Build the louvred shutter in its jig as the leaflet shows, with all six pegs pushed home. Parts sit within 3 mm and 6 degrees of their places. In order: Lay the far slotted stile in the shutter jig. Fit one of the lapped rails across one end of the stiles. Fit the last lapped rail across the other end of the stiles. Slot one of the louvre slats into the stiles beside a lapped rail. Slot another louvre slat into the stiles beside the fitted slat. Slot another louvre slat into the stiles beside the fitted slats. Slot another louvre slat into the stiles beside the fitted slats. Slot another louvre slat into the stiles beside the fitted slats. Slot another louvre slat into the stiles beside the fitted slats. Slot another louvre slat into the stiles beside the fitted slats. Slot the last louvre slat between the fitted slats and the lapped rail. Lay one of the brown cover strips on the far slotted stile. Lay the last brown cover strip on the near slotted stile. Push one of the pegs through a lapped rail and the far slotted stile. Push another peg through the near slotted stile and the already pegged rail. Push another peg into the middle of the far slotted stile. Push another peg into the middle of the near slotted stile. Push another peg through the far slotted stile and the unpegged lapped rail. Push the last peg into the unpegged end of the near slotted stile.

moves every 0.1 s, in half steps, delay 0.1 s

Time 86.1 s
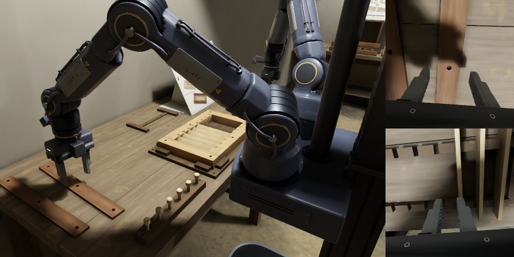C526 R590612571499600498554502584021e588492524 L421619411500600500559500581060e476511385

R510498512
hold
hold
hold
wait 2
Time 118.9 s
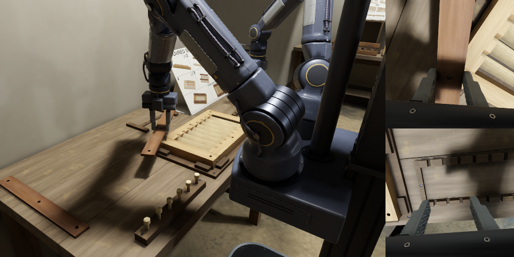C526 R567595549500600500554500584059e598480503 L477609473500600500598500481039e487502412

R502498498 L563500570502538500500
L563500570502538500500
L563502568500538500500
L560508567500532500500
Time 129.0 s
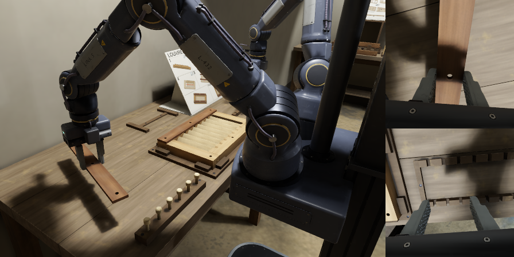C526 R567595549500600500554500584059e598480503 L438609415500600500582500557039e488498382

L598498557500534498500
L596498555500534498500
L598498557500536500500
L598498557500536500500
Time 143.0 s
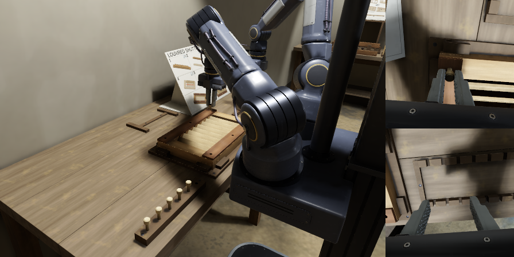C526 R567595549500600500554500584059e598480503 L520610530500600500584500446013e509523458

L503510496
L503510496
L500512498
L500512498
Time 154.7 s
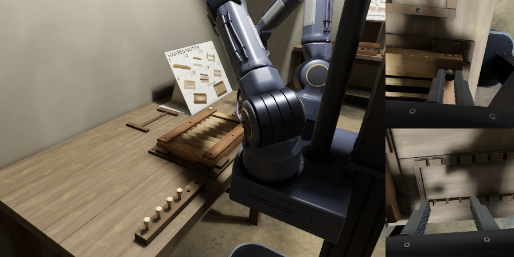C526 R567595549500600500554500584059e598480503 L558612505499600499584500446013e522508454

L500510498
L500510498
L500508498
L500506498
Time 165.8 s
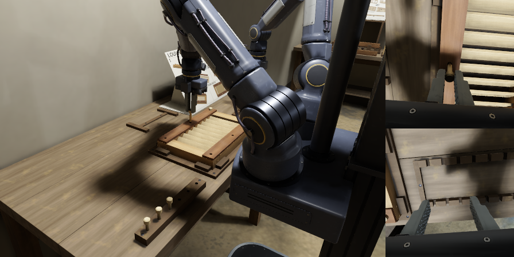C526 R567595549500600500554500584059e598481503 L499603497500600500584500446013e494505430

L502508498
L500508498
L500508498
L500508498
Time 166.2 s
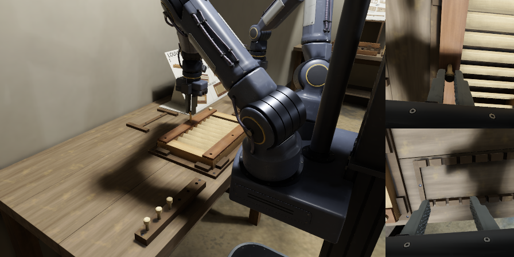C526 R567595549500600500554500584059e598480503 L499605497499600500584500446013e494505431

L500510498
L501512496
L500510498
L500510498
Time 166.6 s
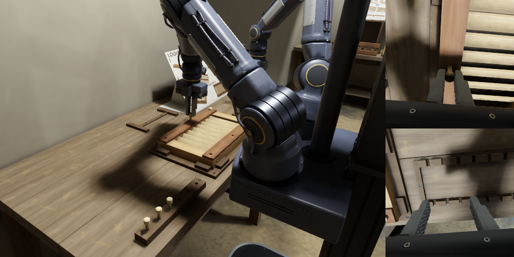C526 R567595549500600500554500584059e598480503 L499608497499600500584500446013e494506432

L500510498
L501512496
L501512496
L500510498
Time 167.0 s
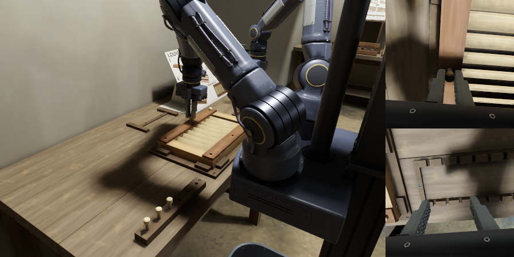C526 R567595549500600500554500584059e598481503 L499610497499600500584500446013e493507433

L500510498
L500510498
L502512498
L502510498
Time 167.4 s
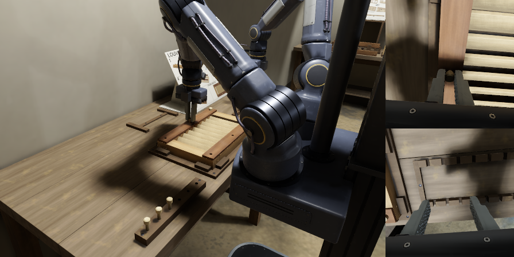C526 R567595549500600500554500584059e598480503 L499613497499600500584500446013e493509434

L500510498
L501510496
hold
L500498498
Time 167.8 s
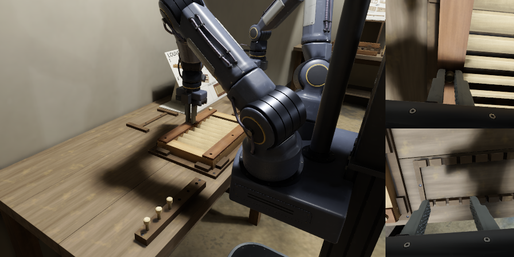C526 R567595549500600500554500584059e598480503 L499614497499600500584501446013e493509434

hold
hold
hold
hold
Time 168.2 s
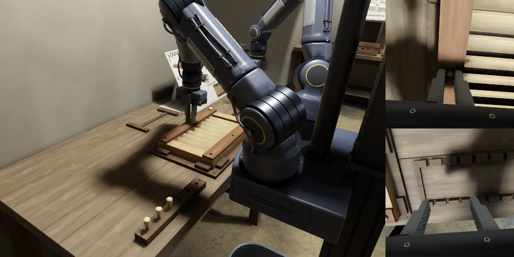C526 R567595549500600500554500584059e598481503 L499614497499600500584500446013e493509434

hold
L501498496500500500510
hold
hold
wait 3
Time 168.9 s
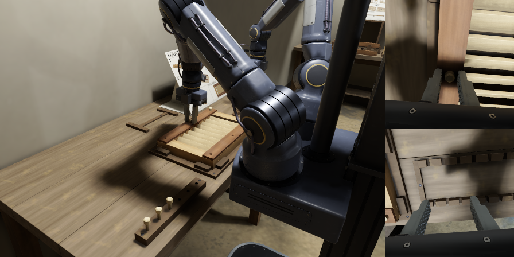C526 R567595549500600500554500584059e598480503 L499614497499600500584500446023e493509434

L500496498
L500492498
L500484498
L502478498
L501478484500500500507
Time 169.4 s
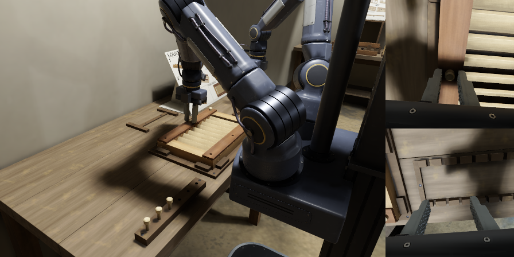C526 R567595549500600500554500584059e598480503 L499612497499600499584500446023e493508433

L498484455
L493490424
L493494401
L492496391
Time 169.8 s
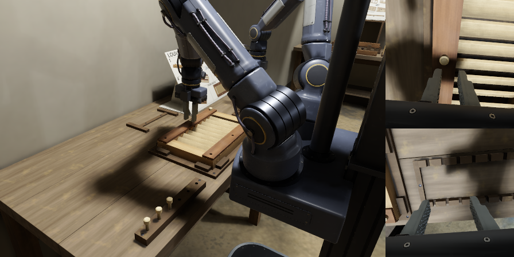C526 R567595549500600500554500584059e598481503 L498609487499600499584500446030e493502423

L491496387
L491498389
L491500389
L491500387
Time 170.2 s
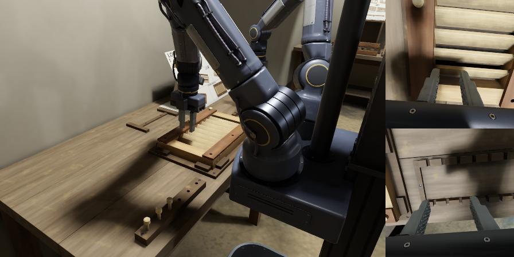C526 R567595549500600500554500584059e598481503 L496609464499600500584501446030e494494406

L491498389
L493498389
L493498389
L493500389
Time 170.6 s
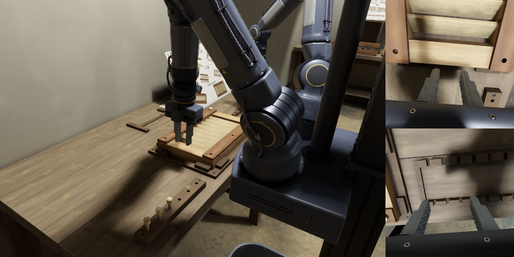C526 R567595549500600500554500584059e598481503 L493609441499600500584501446030e499489389

L492500391
L491498387
L491498389500500498500
L493500389
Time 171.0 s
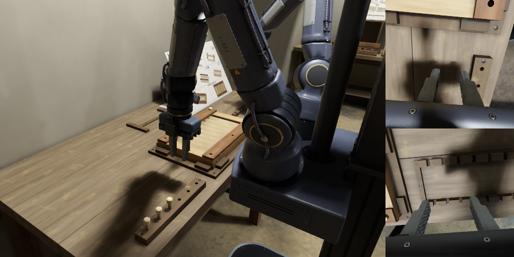C526 R567595549500600500554500584059e598481503 L491609418499600500584500446030e508486375

L493500389
L492502391
L493504399
L495506422
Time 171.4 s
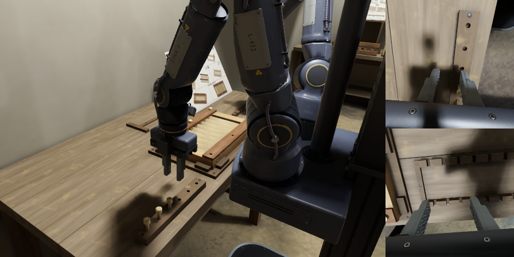C526 R567595548500600500554500584059e598481503 L489609396500600500584500446030e518484368

L495506444
L499506469
hold
hold
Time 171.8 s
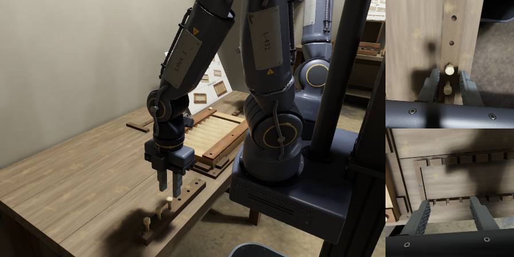C526 R567595549500600500554500584059e598481503 L488611386500600500584500446030e520483367

hold
hold
hold
L500500502
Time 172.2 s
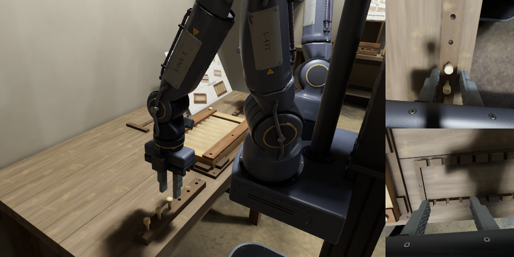C526 R567595549500600500554500584059e598481503 L488611386500600500584500446030e520483367

hold
hold
L502498498
hold
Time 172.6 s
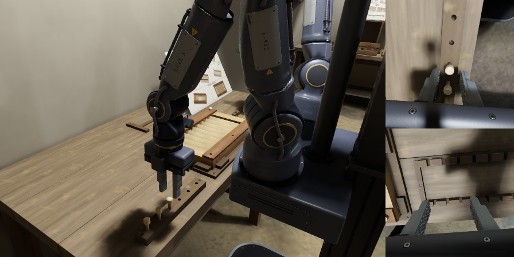C526 R567595549500600500554500584059e598481503 L488611387500600500584500446030e519483367

L502500498
L502506498
L502512498
L500520500
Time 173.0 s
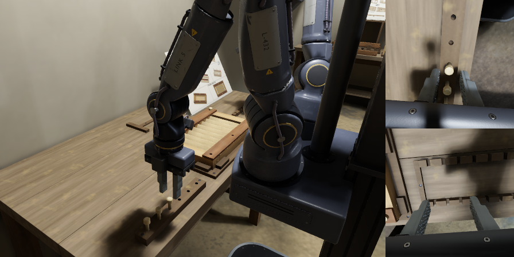C526 R567595549500600500554500584059e598481503 L488612387500600500584500446030e518484367

L500524500
L500522498
L502514498
L502506500
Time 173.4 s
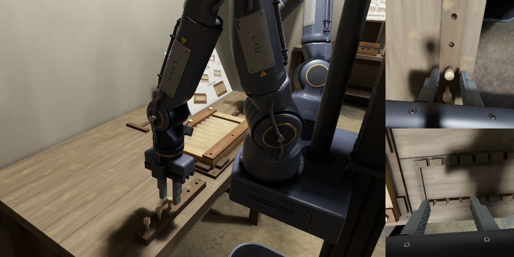C526 R567595549500600500554500584059e598481503 L488617387500600500584500446030e512486367

L502502500
hold
L500500498500500500470
hold
hold
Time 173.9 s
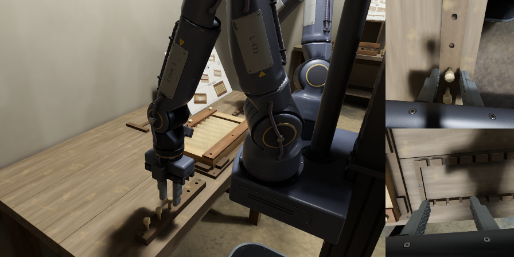C526 R567595549500600500554500584059e598481503 L488617387500600500584500446030e511486367

hold
hold
hold
L502496498
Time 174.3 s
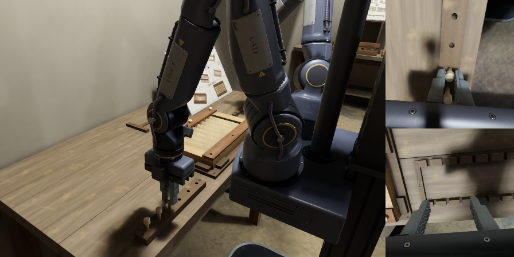C526 R567595549500600500554500584059e598481503 L488617387500600500584500446013e511486367

L502488498
L502478498
L502464500
L504452503
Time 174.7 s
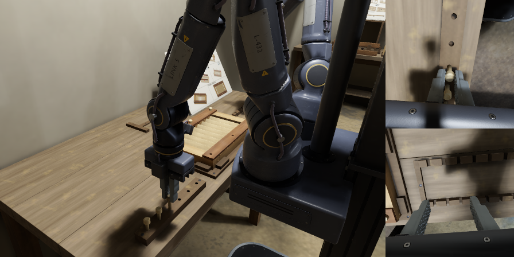C526 R567595549500600500554500584059e598481503 L488613387500600500584500446013e517484367

L513444520
L525440543
L541454570
L550472586
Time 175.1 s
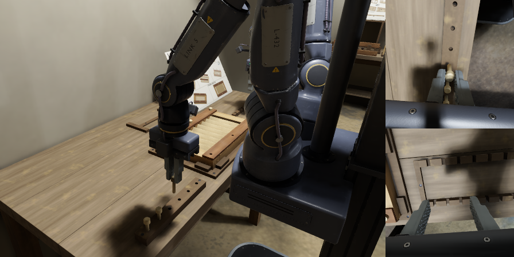C526 R567595549500600500554500584059e598481503 L492602395500600499584500446013e530481367

L554486597
L554494599502500500500
L556500599
L556502599
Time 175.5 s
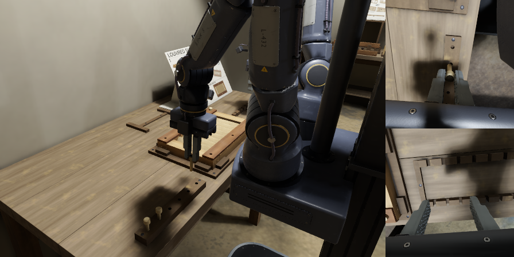C526 R567595549500600500554500584059e598481503 L504600414499600499584500446013e524482368

L554502597
L556500601
L554500599e423518580
L556502599e435520592
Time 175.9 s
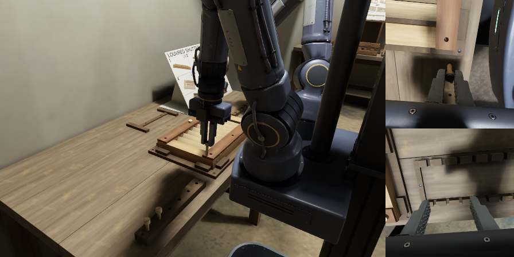C526 R567595549500600500554500584059e598480503 L515600434499600499584500446013e509484381

L556502597e452520601
L557500595
L556500597
L554502599
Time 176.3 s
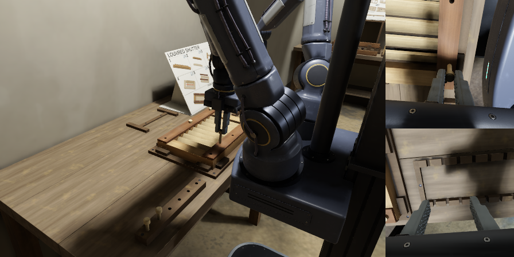C526 R567595549500600500554500584059e598480503 L527600454500600499584500446013e502488403

L551506592
L545510579
L533512554
L521512532
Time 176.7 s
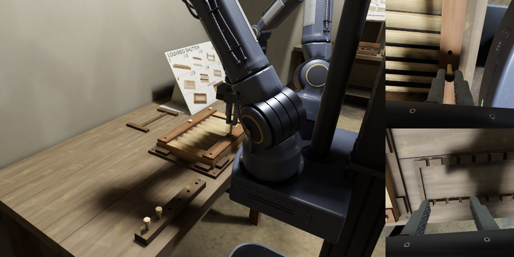C526 R567595549500600500554500584059e598480503 L536602471500600499584500446013e504493421

L508508514
L502502502
hold
hold
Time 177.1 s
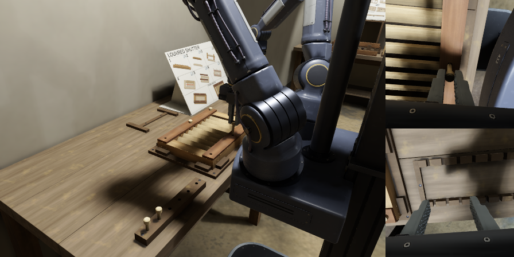C526 R567595549500600500554500584059e598480503 L537603473500600500584500446013e504494423

hold
hold
L501498496
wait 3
L500502498
L500506500
L502510500
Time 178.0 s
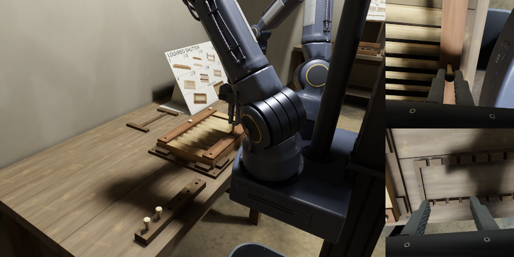C526 R567595549500600500554500584059e598480503 L537604473500600500584500446013e504494424

L502508498
L501508496
L501508496
L500510498
